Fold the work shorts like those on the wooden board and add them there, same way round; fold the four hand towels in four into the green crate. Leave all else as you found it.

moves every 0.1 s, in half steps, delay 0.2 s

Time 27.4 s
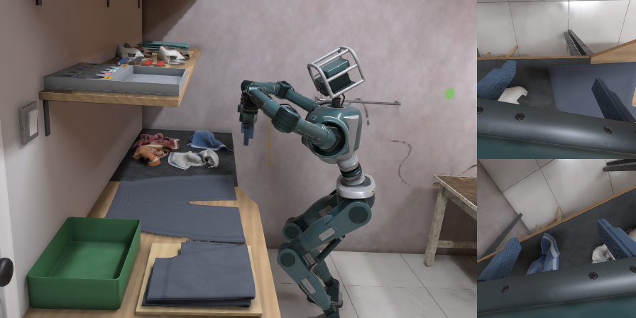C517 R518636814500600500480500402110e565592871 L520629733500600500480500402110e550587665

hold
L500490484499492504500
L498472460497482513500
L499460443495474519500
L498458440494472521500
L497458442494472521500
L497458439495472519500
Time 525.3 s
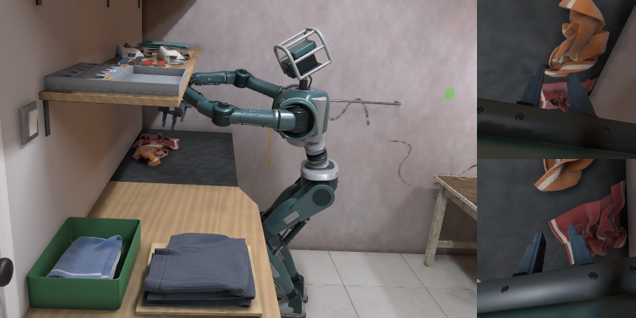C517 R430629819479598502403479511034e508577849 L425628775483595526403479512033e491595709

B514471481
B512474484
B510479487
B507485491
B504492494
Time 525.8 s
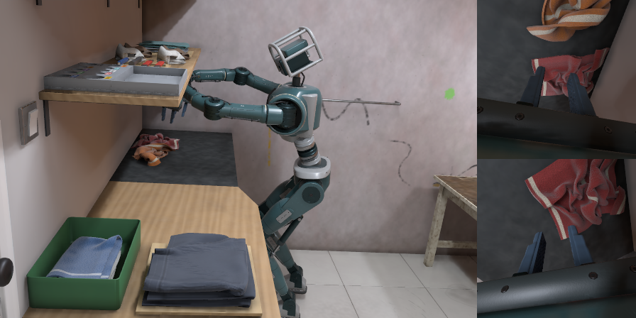C517 R428629847480598503404479518034e509577872 L420628804485595527404479519033e480595735

hold
hold
hold
hold
hold
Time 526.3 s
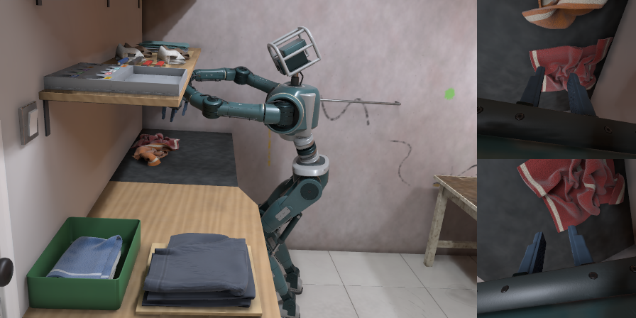C517 R428629852480598504404479520034e509577878 L419628809485595528404479520033e478595741

R496530518500496497500 L510530520495492496500
R494558533497492495503 L518560542491484495503
R492572542495492493500 L521574552489482494500
R492570539497492495500 L522570550489480494500
R492568537499492494500 L523570548489480494500
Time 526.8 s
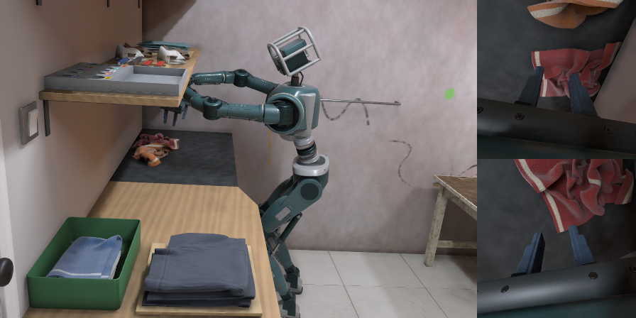C517 R427637857482598502403482516037e508581880 L422637815486596522403482514036e478598745

R491568541498492493500 L523570548489482494500
R491570541497492495500 L523570548489482494500
R493564535497492495500 L520564546491482495500
R497538520 L513540528494488498500
R499512507500498500500
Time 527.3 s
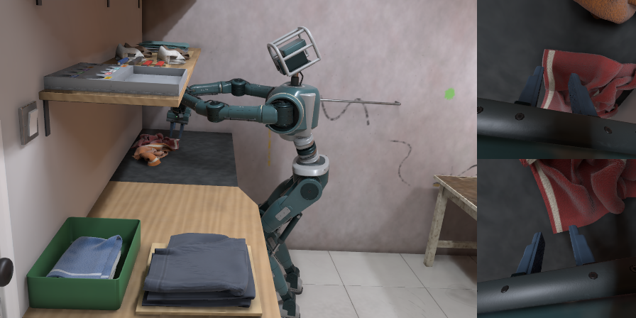C517 R425656868488599498401488509037e506593879 L428656828489599510401489497036e482605763

hold
hold
R499500502 L499500502
hold
R498510499501500498500 L500510500
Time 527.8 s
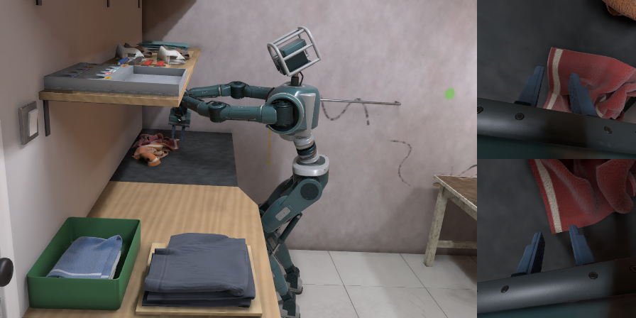C517 R425660869489599497401489508037e506597878 L429659830489599508401489494036e484606768

R498528499501502498500 L498528499498502499500
R497542500502504497500 L497540498
R498544503 L497542500498504499500
R497536500501502498500 L497536498
R499524502 L498524499
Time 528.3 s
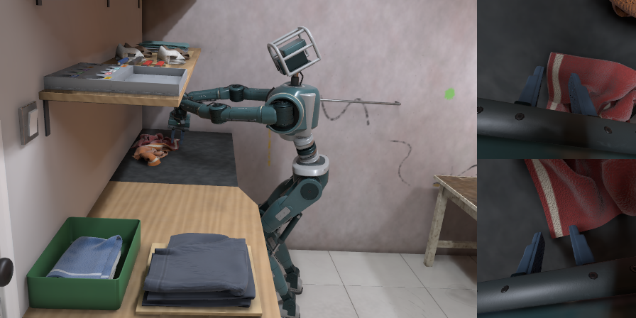C517 R424666870490600498401491509037e504601874 L429666830490599507401490495036e485608770

R500516500 L500516500
R500514500 L500514500
R500510500 L500510500
R500506500
R497506500502500501494 L497504500499500502494
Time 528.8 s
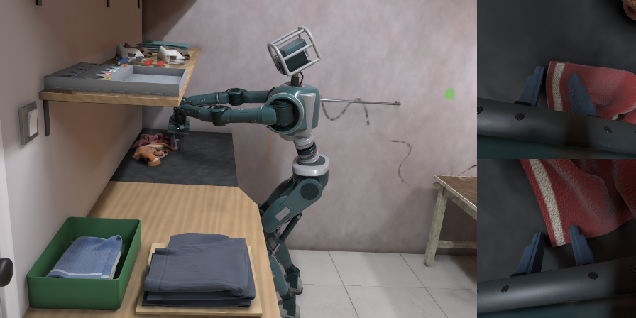C517 R424671870491600499401491510037e504605869 L429671830490599507401490496036e486611773

R494506501500500503500 L494504501
R492506501500500503493 L492504501499500504491
R492506501499500504500 L490504500
R493506499501500506490 L491502498501500506491
R490506500499500507500 L490504500499500507490
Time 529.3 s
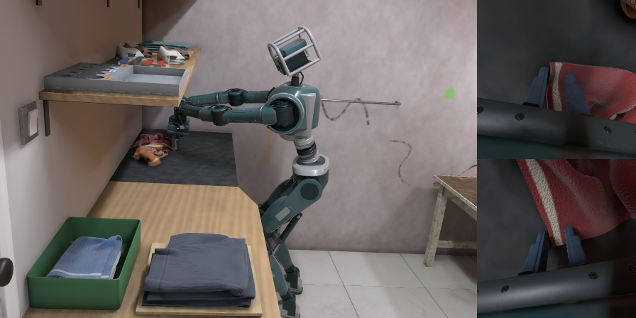C517 R424671870489599500401489510025e504606869 L428672830488599506401488496025e487611773

R490504500501500508496 L493504499499500507496
R490506500500500510500 L492502501500500510500
R492506501501500508500 L492502501500500510500
R494506501 Le495494493
R497506500499500502500 L496504499
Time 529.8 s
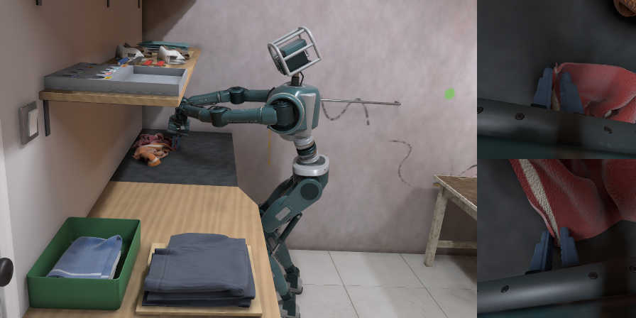C517 R422671870482598500402482510013e505604874 L426671830481598506402481496013e486612770

hold
R497506500499500502494 L498504499500500500494
R497506500499500502494 L497504500500500500494
L497504500500500500494
hold
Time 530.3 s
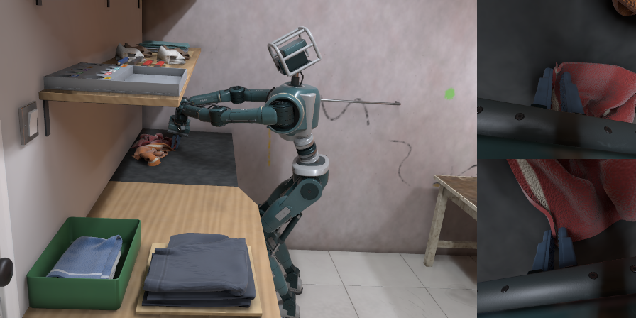C517 R422671870481598500402481510006e505604876 L426671830479598506402480496010e485611769

hold
hold
R499506502500500500490
hold
hold
R500506500
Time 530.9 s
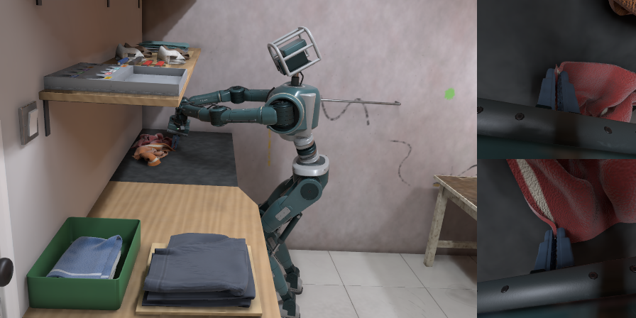C517 R421671870480598500402481510004e505604876 L425671830479597507402479496006e485611769

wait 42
R503494500499498502500 L506494499
R507480501498496503500 L507482498498500499500
R509472502498494503500 L507474498499500502500
R510468503498494503500 L507470498499500504500
R517466501499496502500 L514468495498500503500
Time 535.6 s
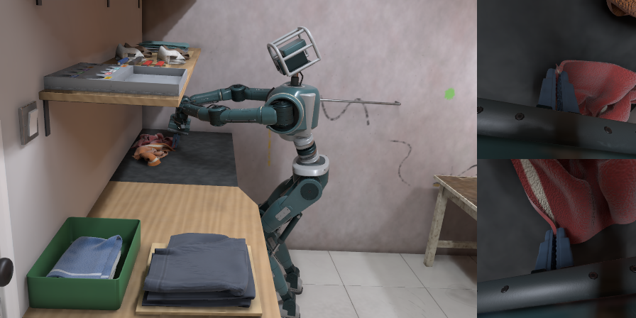C517 R422669870479598499403479508003e507601880 L426669830479598506402479496005e484610768

R527466498502496501500 L520466490494502501500
R534466496503494502500 L523466490494502501500
R535466497502492501500 L521466489494502501500
R532466497502494501500e524462531 L524466489493502499500
R534466496502494501500e523462528 L525464487493500499500
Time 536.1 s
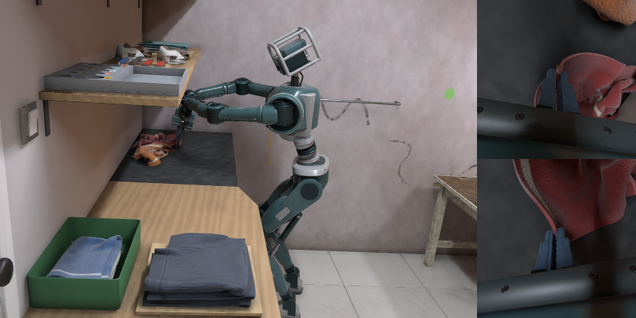C517 R429660870476597499403476503003e512594891 L431659828476597503403476498005e482607762

R543458488502498501500e527466531 L534458476496500502500
R552450479500500503500e533462533 L545452462498502503500
R555444475 L550446455
R555446475499502502500 L552444457500502503500
R554446476499502502500 L552446457500502503500e494472442
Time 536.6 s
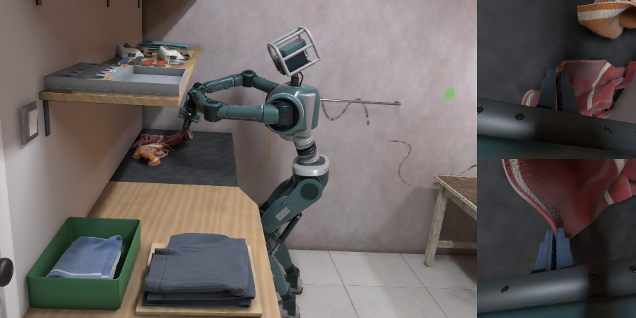C517 R440648866474597499403474500003e520583900 L440648821474597499403474500005e479602752

R554446476499502502500 L552446457499502502500
R555446475499502504500 L552446457499502502500
R551452477 L548452459499502502500
R531468486 L531470473497502500500
hold
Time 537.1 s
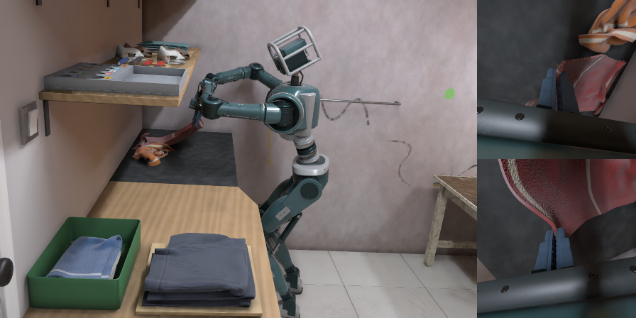C517 R455633860471596499404471502003e529574906 L454633809471596499404471502005e478595737

hold
hold
L500500500
hold
R498500499
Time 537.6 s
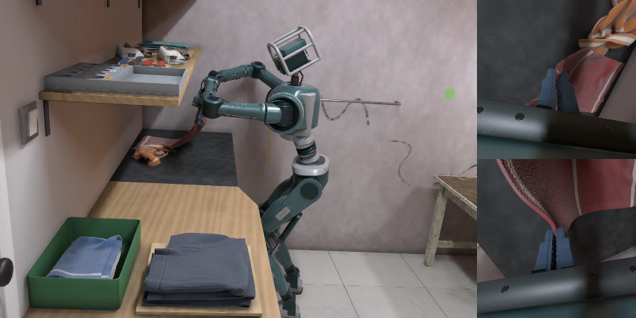C517 R458631859471596499404471503003e531572907 L456630806471596498404471503005e478594734

R500500497
hold
hold
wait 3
R519468489499504502500 L515468487500502500500e504468485
R538438481499506502500 L528436474499504502500e509440472
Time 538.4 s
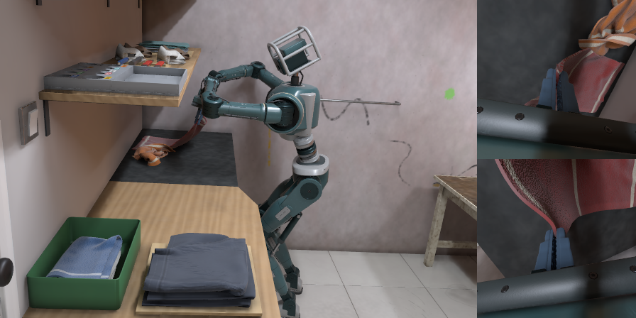C517 R458631858471596499404471502003e531572907 L456631806471596498404471503005e478594734

R547422479499506502500 L536422467499506502500e516424467
R547424479497504500500 L535424469499506502500e522422466
R544426479497504500500 L533426470497506500500e526422470
R546426477499506502500 L535426469497506500500e531426471
R546426477499506502500 L535426469e532436472
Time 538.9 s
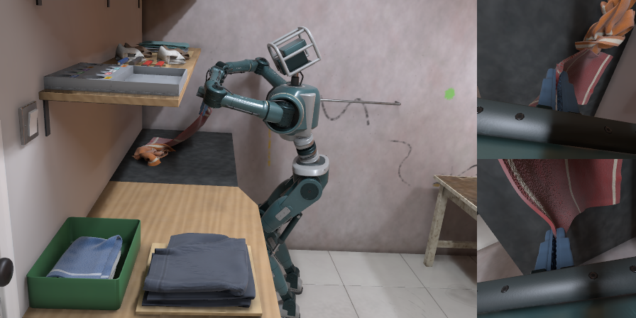C517 R467616854470595498405470507003e536565908 L463616800469595499405470507005e481579727

R543428478500506500500 L533426470498504499500e537436473
R535430482498506499500 L526428477498506499500e536440480
R528430487 L518430481497506500500e535446487
R525432487498504499500 L515432484e535452492
R525432487497506500500 L515432487498504499500e537452491
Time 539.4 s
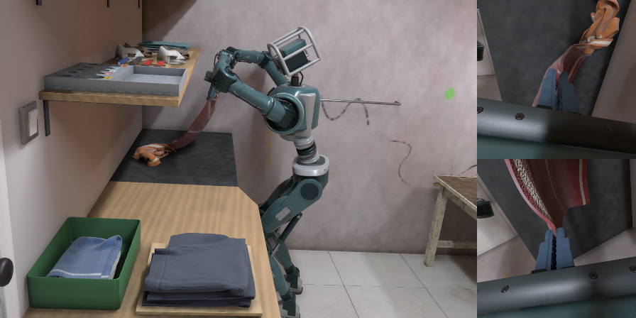C517 R479595848469595499406469512003e542556906 L472595792469595499406470512005e491560719

R525432487499506502500 L515432487498504499500e538454494
R523432487500504500500 L515432484499504502500e541454494
R523434487500504500500 L515432484499504502500e541458496
R525432487498506499500 L515432484498504499500e541460499
R525432487498506499500 L515432487498504499500e536466503
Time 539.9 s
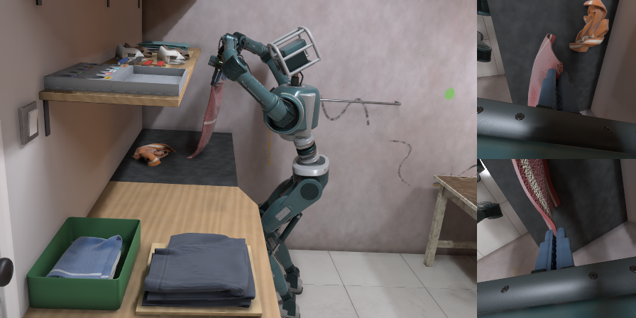C517 R486577844469595499406470516003e546548902 L476577788469595499406470517005e501547717

R521436489499504502500 L515436487497504500500e532470505
R513462493499502502500 L509460492e522482502
hold
R499500502
hold
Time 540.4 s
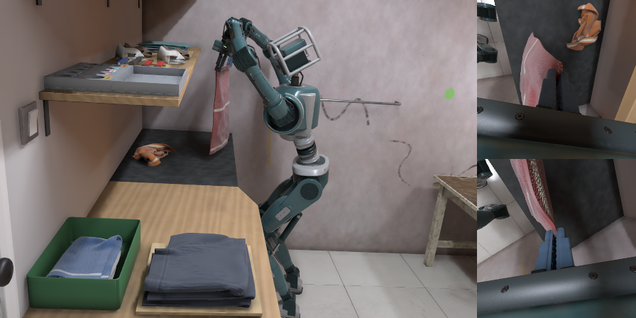C517 R492560841469595498407470520003e549542896 L480560784469595499407470520005e510539718

R500500500
hold
hold
hold
hold
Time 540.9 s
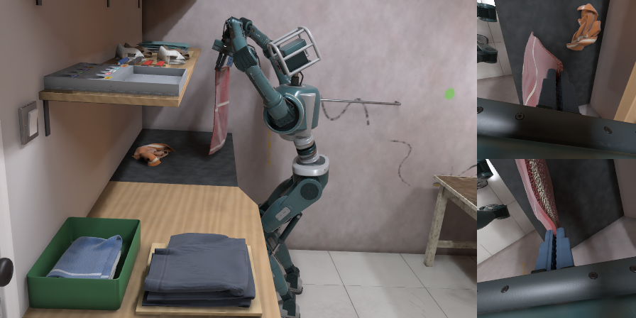C517 R492561841469595498407470520003e549542896 L480560784469595498407470520005e510539718

hold
hold
hold
hold
hold
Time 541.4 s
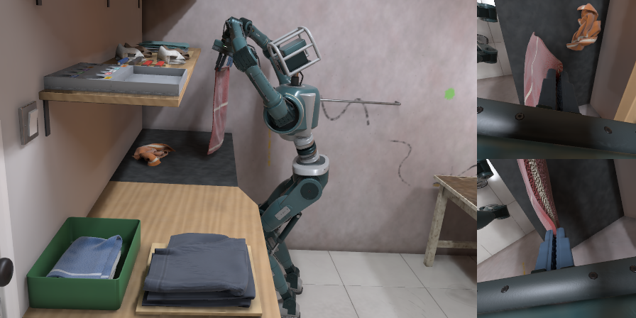C517 R492561841469595498407470520003e549542896 L480561785469595498407470520005e510539718

R500500500500502500500
hold
B494502505
B482506516
L504498495502502501500 B467510529
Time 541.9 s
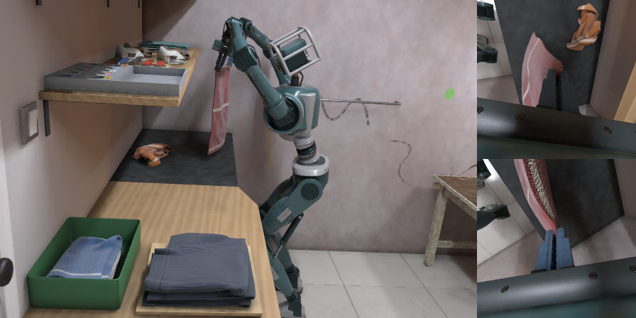C517 R492561841469595499407470521003e549542896 L480561785469595498407470520005e510539718

B455513539
B448515545
B446516547
B448515544
B456513538
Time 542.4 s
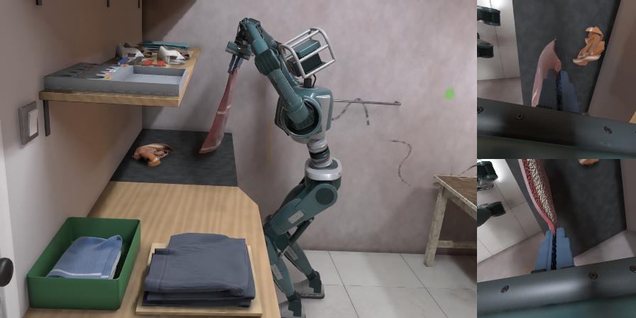C517 R504561822469595495405470510003e554542883 L499560764469595496405470510005e536539701

B468510529
B482505517
hold
hold
hold
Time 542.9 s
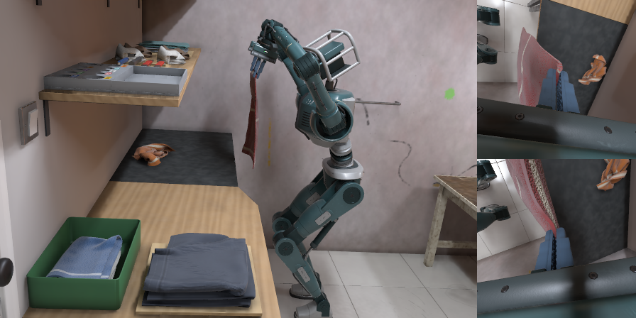C517 R522560802470595492405470498003e563541869 L524560744470595492405470498005e568539686

R501498498500498500500
hold
R500500500
hold
hold
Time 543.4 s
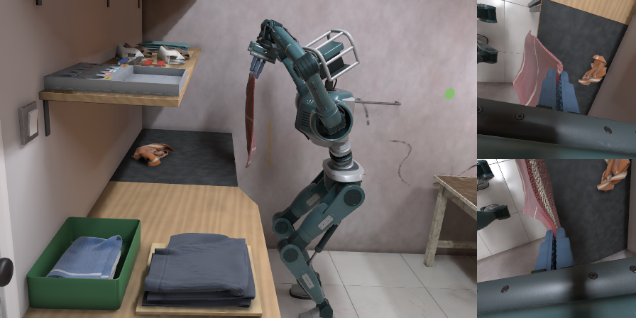C517 R521560803470595491405470498003e563542870 L523560745470595492405470498005e568539687

hold
hold
hold
hold
hold
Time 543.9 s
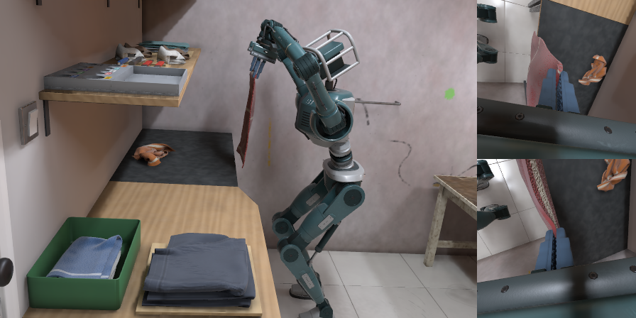C517 R521561803470595491405470498003e563542870 L523560745470595492405470498005e568539687

hold
hold
hold
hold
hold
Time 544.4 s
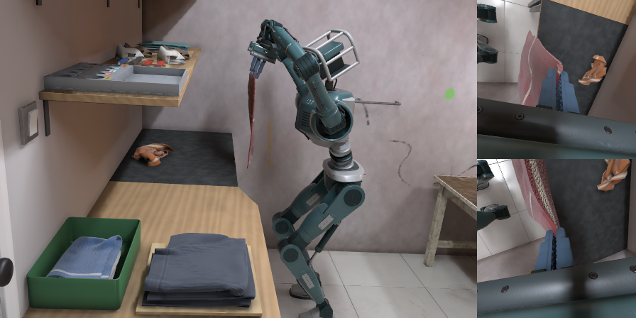C517 R521561803470595491405470498003e563542870 L523560745470595492405470498005e568539687

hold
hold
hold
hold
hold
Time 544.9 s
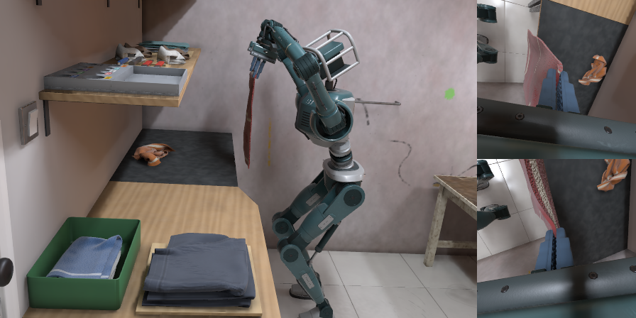C517 R521561803470595491405470498003e563542870 L523560745470595492405470498005e568539687

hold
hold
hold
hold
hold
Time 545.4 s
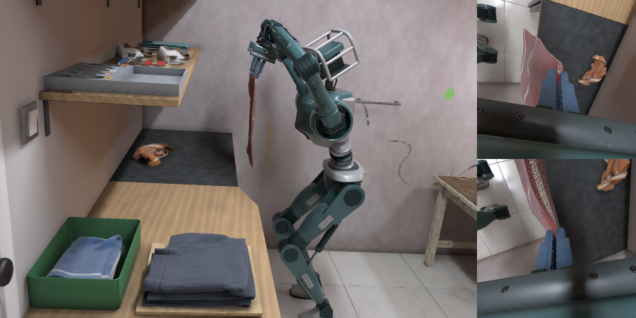C517 R521561803470595491405470498003e563542870 L523560745470595492405470498005e568539687

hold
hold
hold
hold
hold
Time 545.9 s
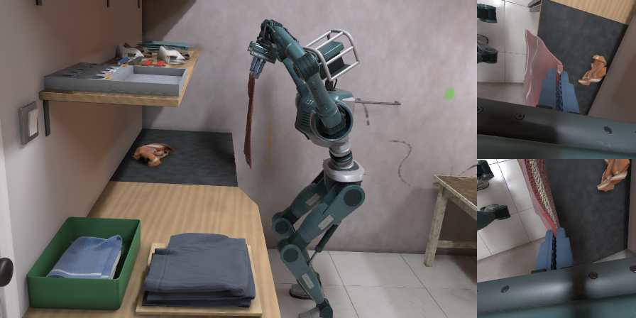C517 R521561803470595491405470498003e563542870 L523560745470595492405470498005e568539687

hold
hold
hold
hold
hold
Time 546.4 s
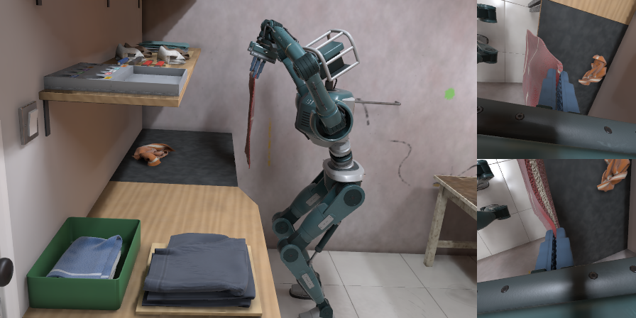C517 R521561803470595491405470498003e563542870 L523560745470595492405470498005e568539687

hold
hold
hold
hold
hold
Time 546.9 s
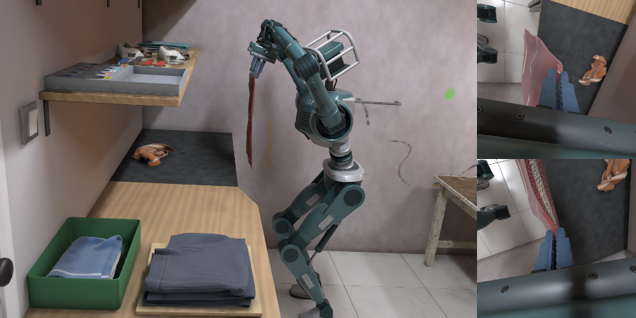C517 R521561803470595491405470498003e563542870 L523560745470595492405470498005e568539687

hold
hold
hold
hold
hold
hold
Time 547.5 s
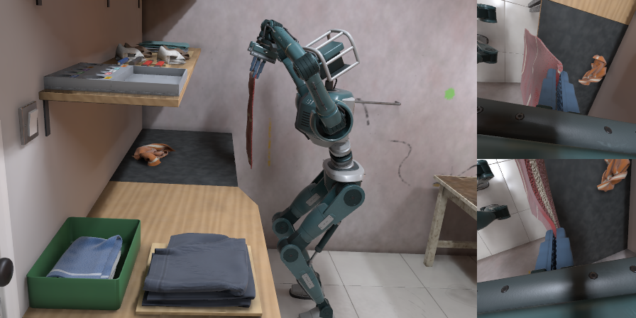C517 R521561803470595491405470498003e563542870 L523560745470595492405470498005e568539687

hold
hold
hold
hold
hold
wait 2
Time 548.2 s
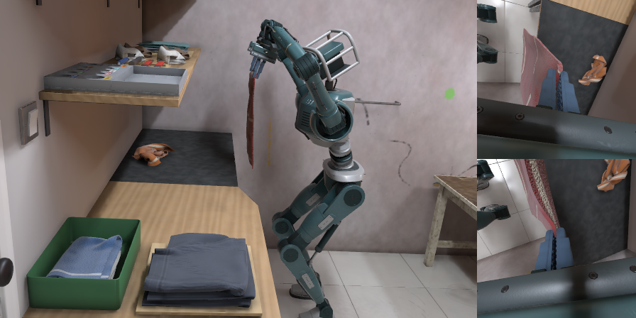C517 R521561803470595491405470498003e563542870 L523560745470595492405470498005e568539687

R510534500503500505500 L508542499503500505500
R517566501508500509500 L515584497508500509500
R520578500510502510500 L517598495510502510500e507536442
R514574501510502510500 L512592497510502510500e507532452
R482558501505500509500 L481568498505500509500e494528472
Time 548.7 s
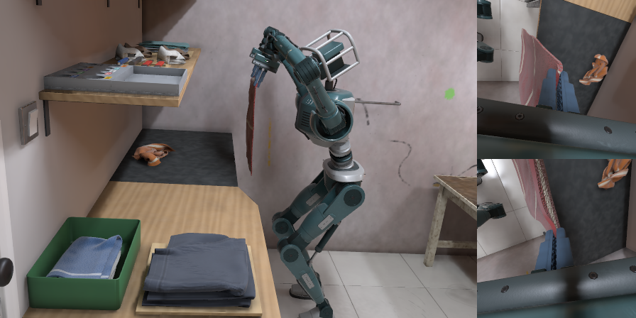C517 R523570803466594495406466497003e563543872 L525572744466594495406466497005e568543681

R444542497502500507500 L447544496502500507500e479522494
R424536496501500506500 L427536496499500504500e473518505
R421532497499500507500 L424534496499500507500e471518508
R416528497498498509500 L420528496499500507500e470518509
R407524496498500509500 L412524495499500507500e468516515
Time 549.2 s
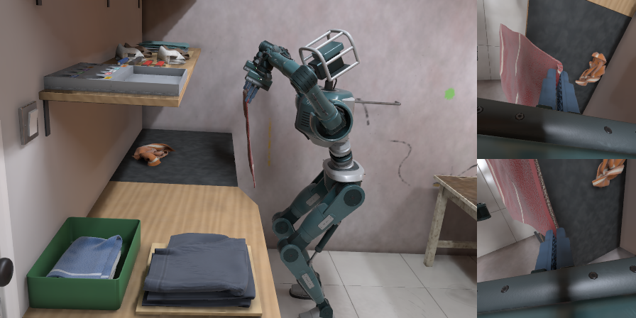C517 R512584802459591499409459497003e559547873 L514588743459591498409459496005e565550675

R401524496501500508500 L405524494499500507500e468518518
R401524496501500508500 L407522496499500507500e467518520
R414526496499500507500 L420526496499500507500e470518519
R428532497499500507500 L431530497499500507500
R434534497499498507500 L437532496499500507500
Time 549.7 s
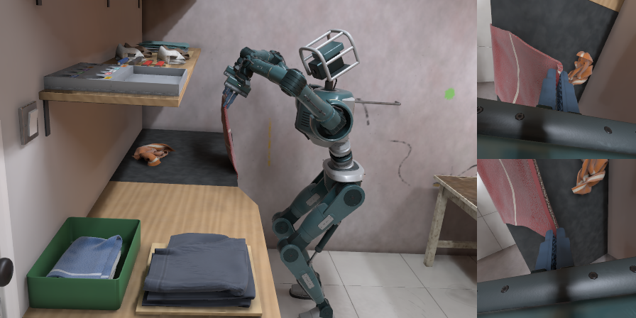C517 R487591801454589498411454497003e550552867 L490595743454589498411454496005e556555680

R434534497499500507500 L437534496499500507500
R433536498501500506500 L438534498
R434538497501500506500e476520476 L438534498501500506500
R436542498499500504500e476522476 L438540498499500507500
R437546496499500507500 L440546496
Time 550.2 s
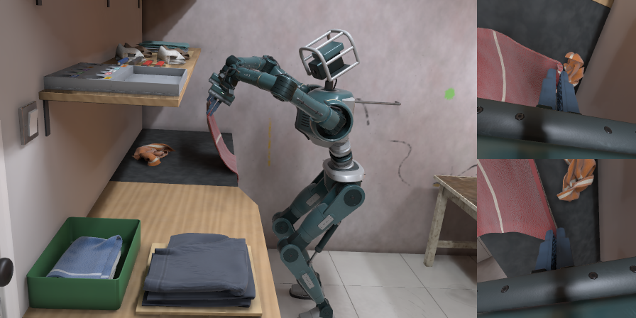C517 R468601801450586498414450496003e542559862 L473604742450586498414450496005e548561684

R436552498499500507500 L441550497499500504500
R437552496 L441550497499500507500e477526523
R441552497499500504500 L444550497
R444554497499500507500 L445550495501500506500
R444556497499500507500 L447552496501500506500
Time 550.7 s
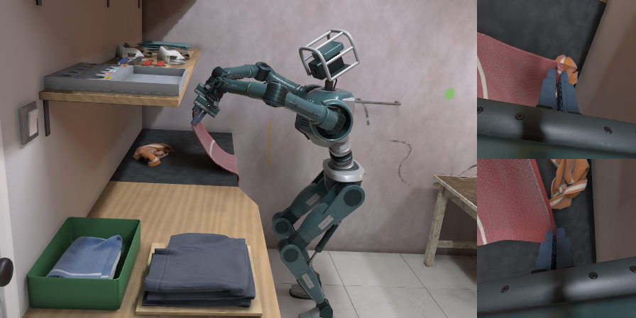C517 R451614800446584498416446497003e534567855 L456617741446584498416446497005e541568690

R443552498499500507500 L447550496499500507500
R443534498499500507500 L446532498499500507500
R446514498500500510500 L448512498498500509500
R466502498 L467502497
L488500499500500503500
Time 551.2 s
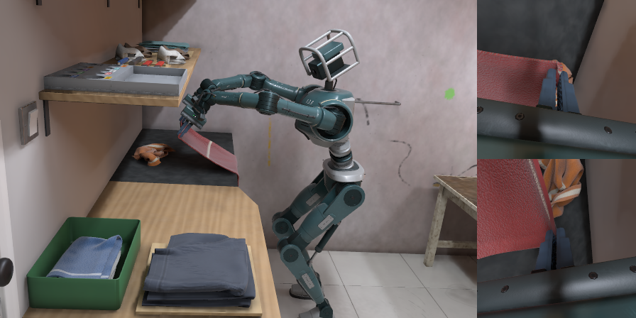C517 R435627799442581498419442497003e529578846 L441629741442581498419442497005e535578697

hold
hold
hold
hold
R499500502
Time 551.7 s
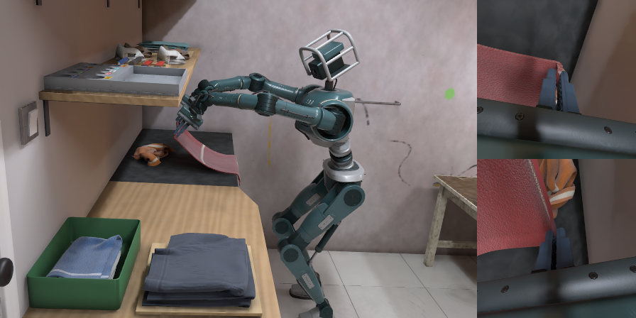C517 R433627799440580498420440497003e528580843 L438629741440580498420440497005e534580700

hold
R499500502
hold
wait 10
R542494505 L539496505e513478474
R585488511501500498500 L578492510500500497500e527460453
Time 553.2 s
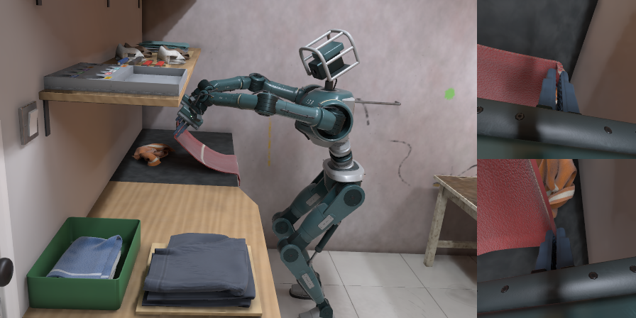C517 R432627799440580498420440497003e528580843 L438629741440580498420440497005e534580700

R603482515500500497500 L594488513e531460451
R601486513499500494500e535456566 L593492512501500496500e529468457
R600490512e537460557 L591496510e528472461
R595490511501500496500 L587494509501500496500e526476467
R561492507 L555494508
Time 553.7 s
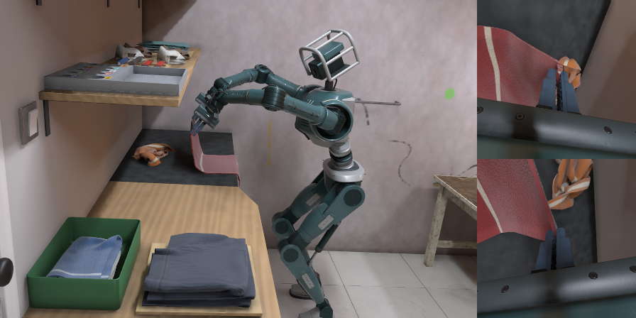C517 R455624802441581498419441497003e534571859 L459627743441581498419441497005e540572690

hold
hold
hold
hold
hold
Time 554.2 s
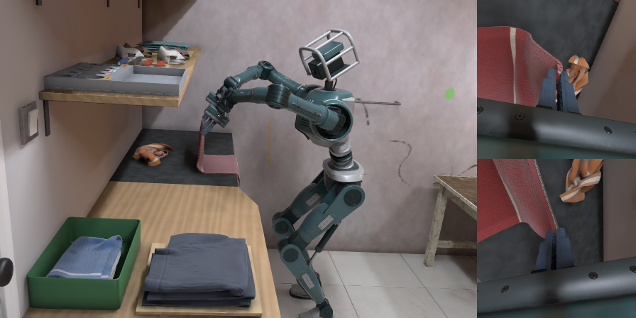C517 R465623803443582498418443497003e539566865 L468626744443582498418443497005e543569685

R500500500
hold
hold
hold
hold
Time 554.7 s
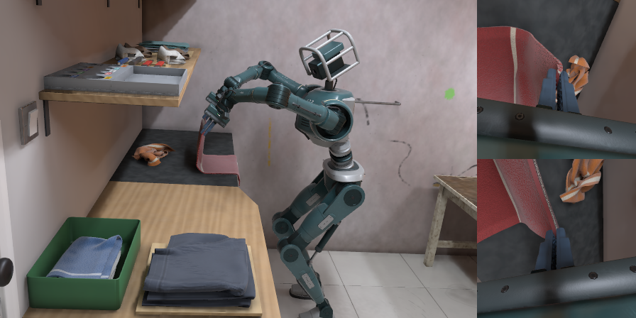C517 R465623803443582498418443497003e539566865 L468626744443582498418443497005e543569685

hold
hold
hold
hold
hold
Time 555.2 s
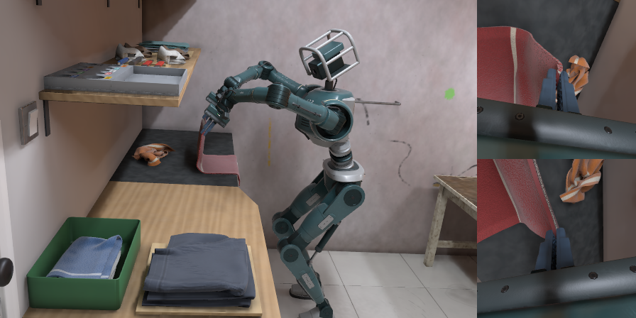C517 R465622803443582498418443497003e539566865 L468626744443582498418443497005e543569685

hold
hold
R535520504500500503500 L530520503500500503500
R571540510501500506500 L561540510498500506500
R584546513499500507500 L574548512499500507500
